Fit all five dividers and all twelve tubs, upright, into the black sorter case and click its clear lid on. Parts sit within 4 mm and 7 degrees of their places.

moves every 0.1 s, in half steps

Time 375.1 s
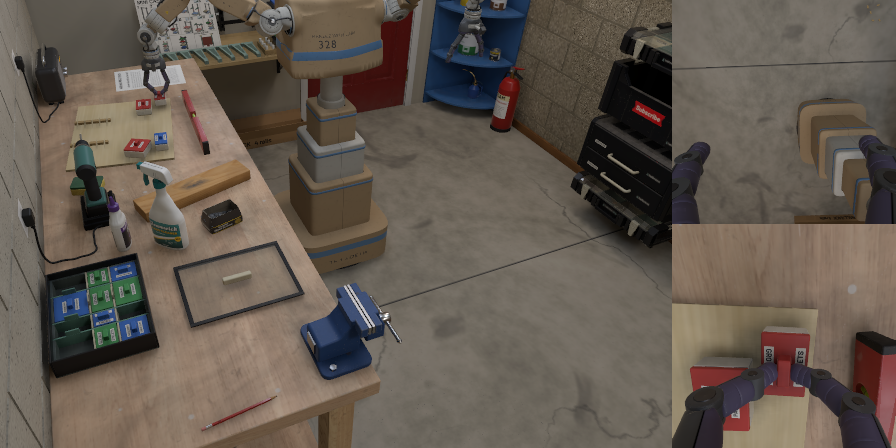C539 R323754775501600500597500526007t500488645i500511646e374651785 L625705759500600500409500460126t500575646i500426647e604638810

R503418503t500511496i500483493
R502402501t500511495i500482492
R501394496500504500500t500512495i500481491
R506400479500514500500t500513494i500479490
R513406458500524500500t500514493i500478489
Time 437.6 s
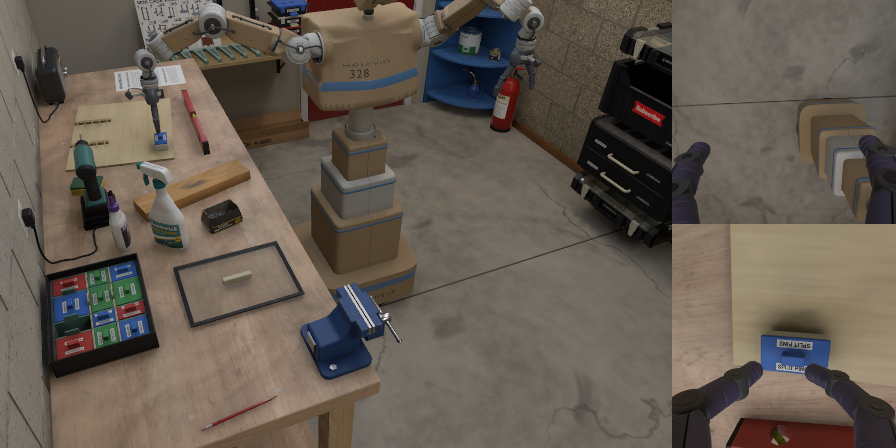C539 R343749693504599486472515595036t500473646i500526646e400661714 L654705690500600500408500461126t500575646i500426647e634638741

R501504509
hold
hold
R501510503
R501524503
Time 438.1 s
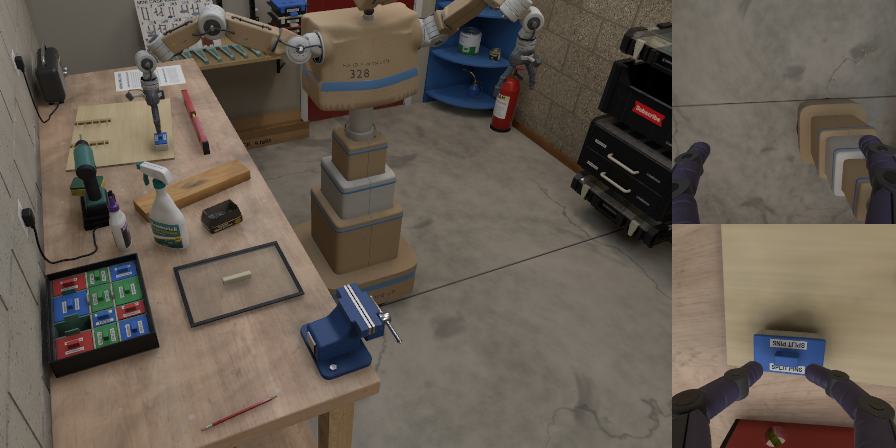C539 R343751694504599486472514595036t500473646i500526646e399662714 L654705690500600500408500461126t500575646i500426647e634638741

R503528503
R501520503
R501510503
R501502503
hold
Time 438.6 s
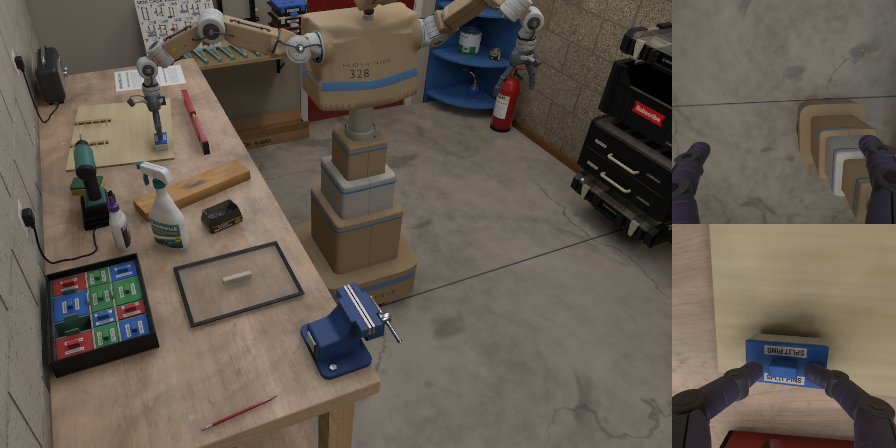C539 R343756694504599486472514595036t500473646i500526646e398664713 L654705690500600500408500461126t500575646i500426647e634638741

hold
Rt500504500i500496500
hold
Rt500504500
Rt500504500i500496500
Rt500504500
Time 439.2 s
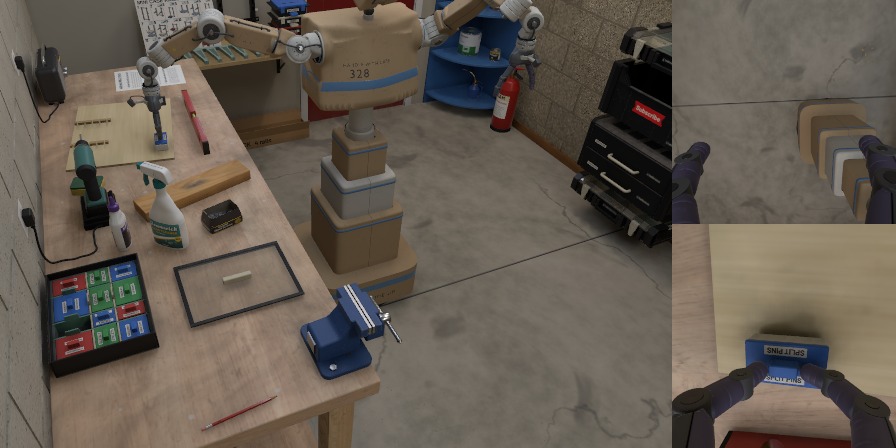C539 R344756694504599486472514595027t500478646i500521646e398664713 L654705690500600500408500461126t500575646i500426647e634638741

Rt500499500i500496500
Ri500496501
Rt500505499i500495499
Rt500515495i500483493
Rt500523491i500472485
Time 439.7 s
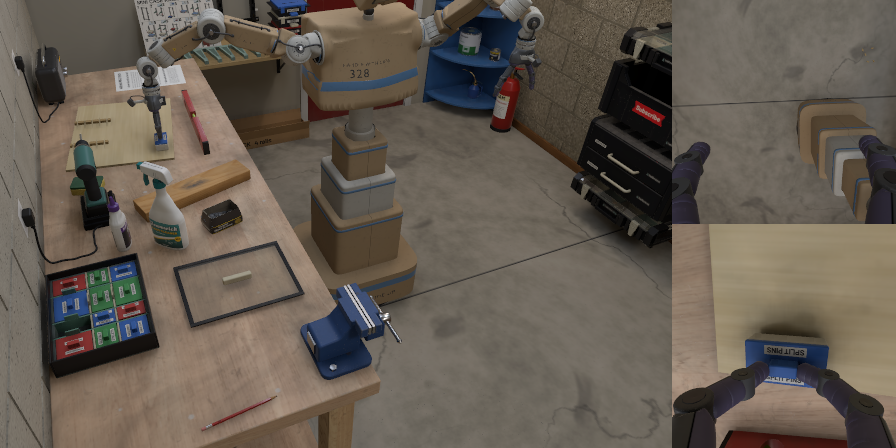C539 R344756694504599486472514595021t500480646i500518646e398664713 L654705690500600500408500461126t500575646i500426647e634638741

R501494503t500523489i500469483
R501482503t500524489i500468483
R501466503t500523490
R501442503
R501422503
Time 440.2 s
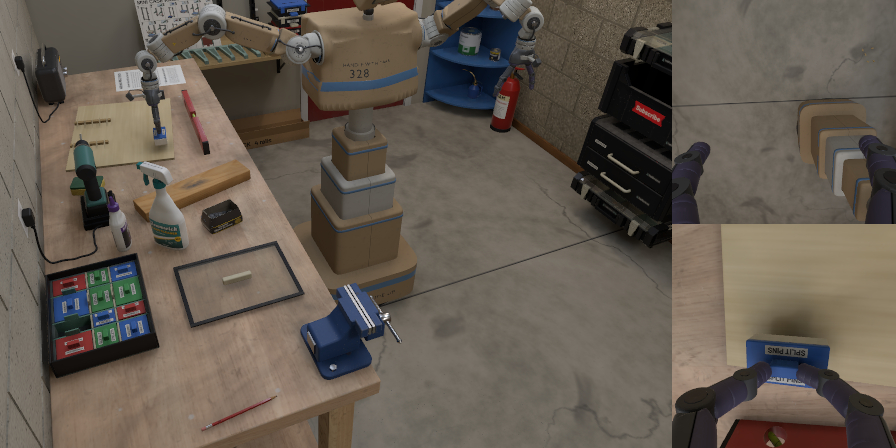C539 R343748694504599486472514595020t500481645i500517646e400661714 L654705690500600500408500461126t500575646i500426647e634638741

R501400503
R501388503
R501378503
R502384501501504498500
R498394487501520498500
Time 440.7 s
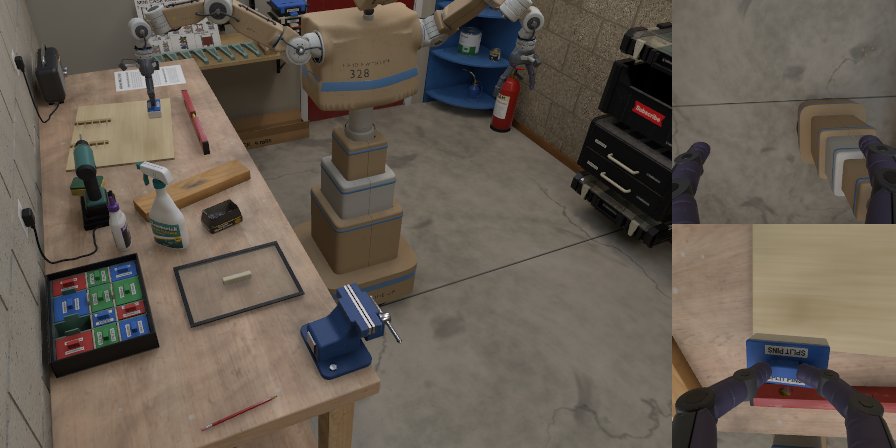C539 R343720693503599487475514596020t500481645i500517646e405649716 L654705690500600500408500461126t500575646i500426647e634638741

R496410471500538500500
R495414456498556499500
R494410447498566499500
R495418449498566499500
R495428456500558500500
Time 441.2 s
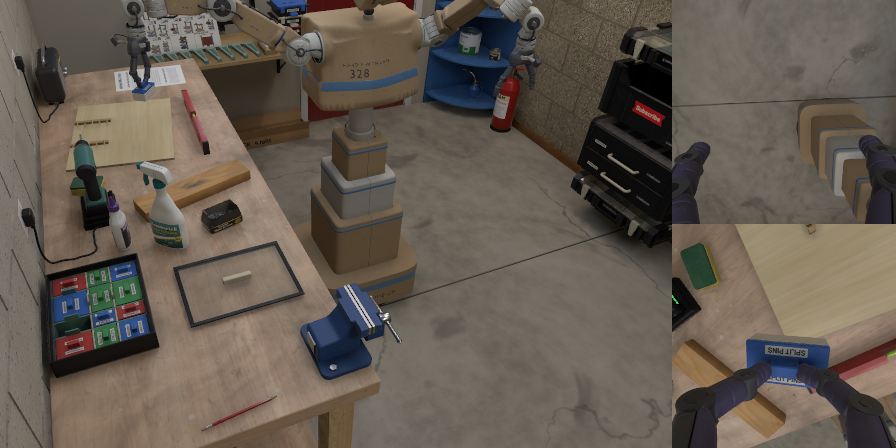C539 R342699681496599486525514596020t500481645i500517646e408646711 L654705690500600500408500461126t500575646i500426647e634638741

R496446469500542500500
R497464480500530500500
R499480491498516499500
hold
R503496503
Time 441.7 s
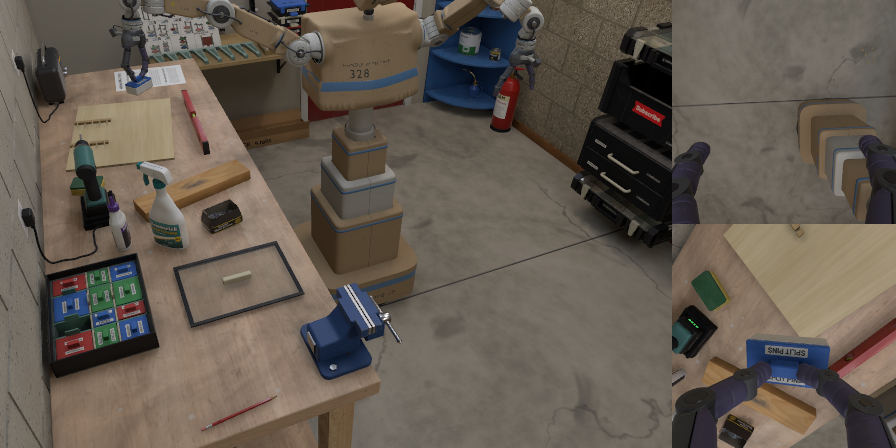C539 R341693676494599487542514590020t500481645i500517646e407649706 L654705690500600500408500461126t500575646i500426647e634638742

hold
hold
hold
B501499500
B504498500
B509497500
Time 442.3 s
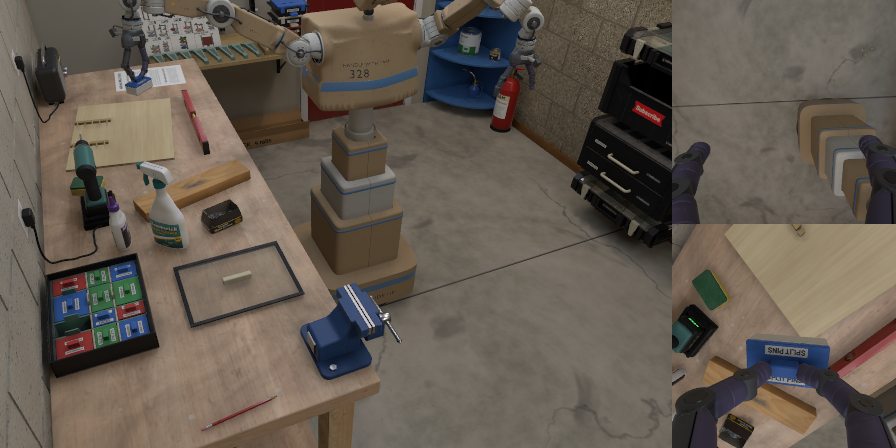C539 R341693676494599487542514590020t500481645i500517646e407649705 L654704689500600500408500461126t500575646i500426647e634638741

B513495499
B516494499
B520492500
B523491500
B527489499
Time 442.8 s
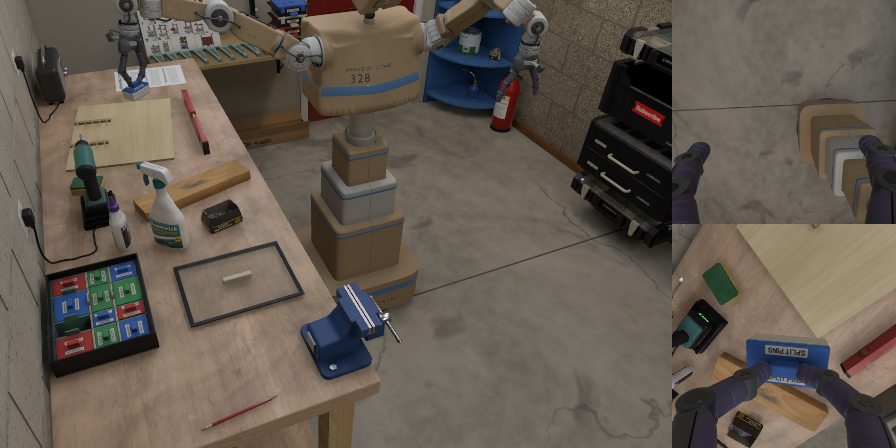C539 R341693665494599487542514590020t500481645i500517646e407649696 L654705679500600500408500461126t500575646i500426647e634638731

B530488499
B534487499
B536486499
B540484499
B542483499
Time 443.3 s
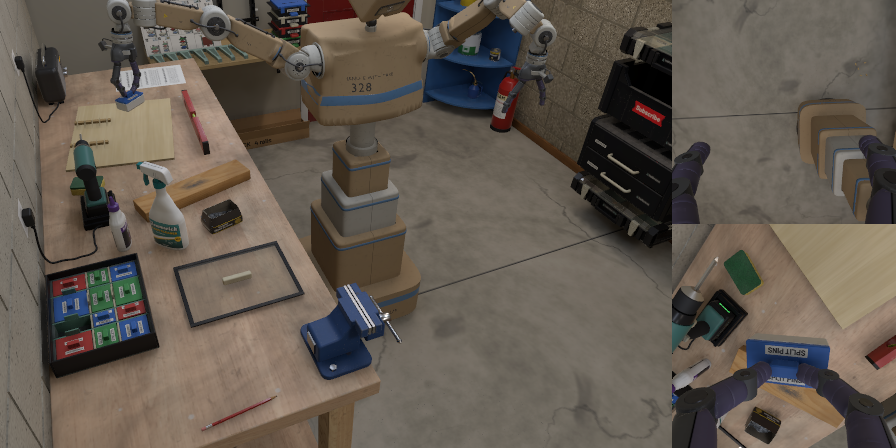C539 R341693646494599487542514590020t500481645i500517646e408649677 L655705659500600500408500461126t500575646i500426647e635638712

B544482499
B546482499
B549481498
B550480498
B553479499
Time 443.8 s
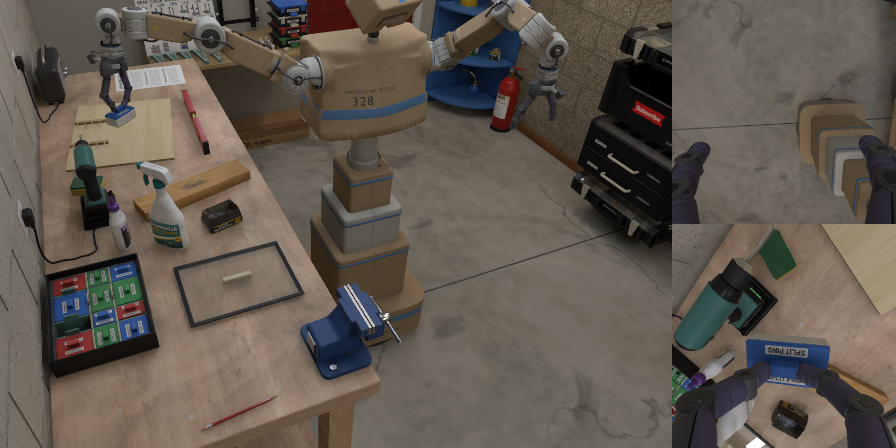C539 R342693621494599487543514589020t500481645i500517646e408649652 L655705631500600500408500462126t500575646i500426647e635638685

B553479499
B554479498
B555478498
B556478499
B555478499
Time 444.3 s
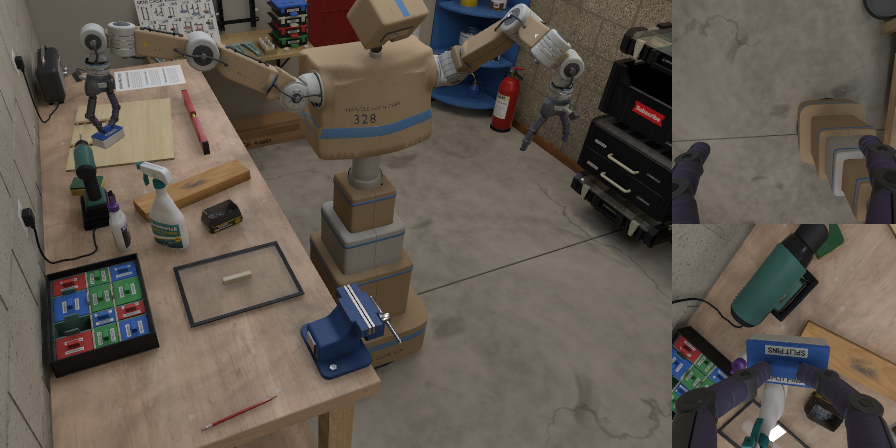C539 R342693591494599487543514589020t500481645i500517646e408649623 L655705601500600500407500462126t500575646i500426647e636638655

B556478498
B555478498
B556478499
B554478499
B554479499
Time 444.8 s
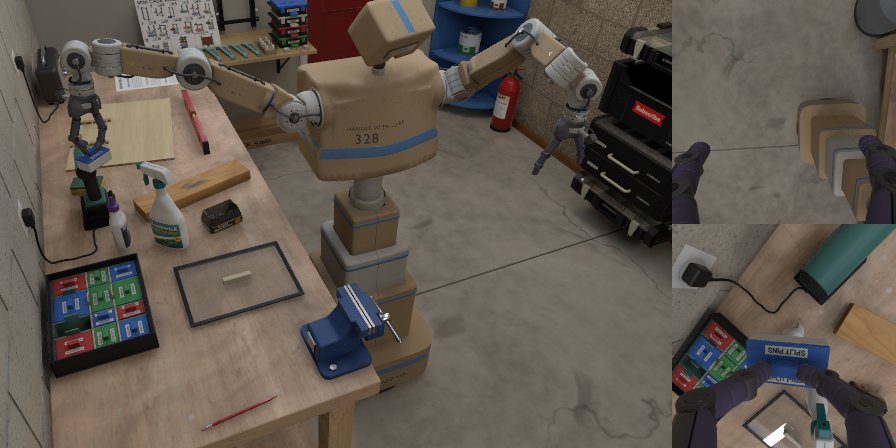C539 R342693562494599487544514589020t500481645i500517646e408649593 L655705570500600500407500463126t500575646i500426647e636638624

B553479498
B550480498
B548481499
B547482499
B546482499
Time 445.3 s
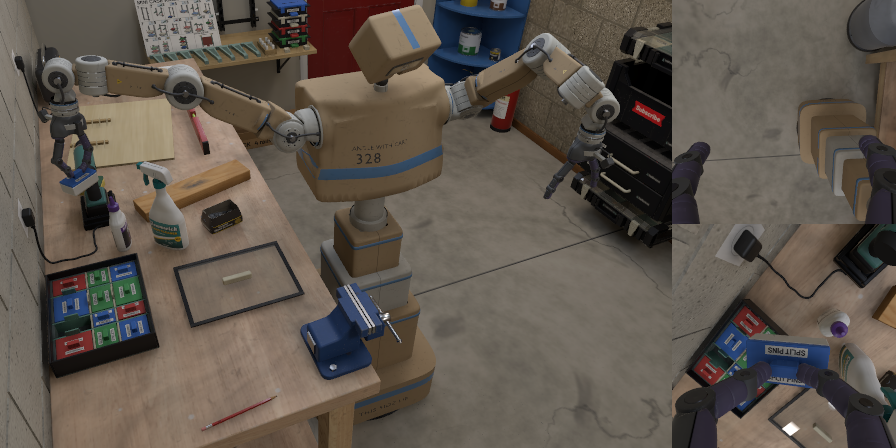C539 R341693537494599487544514589020t500481645i500517646e408649567 L655704542500600500407500463126t500575646i500426647e636638597

B543482499
B540484499
B537485499
L502498507 B534487499
B531488499
